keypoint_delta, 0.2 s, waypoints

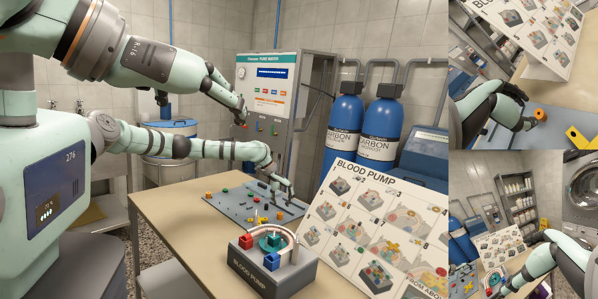R -27 41 319, 22 56 80, 96 4 -29, 81, tips 13 -10 103, 18 89 104, 3 90 105. L 228 446 875, -1 98 -17, -100 0 6, 32, tips 13 -17 104, 20 -62 105, 5 -61 105. Base. Camera 516, 1 28 96, 100 -5 0

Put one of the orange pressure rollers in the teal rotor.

R500500500 L499511498495499500504499500t500500500i500500500m500500500 B500500500
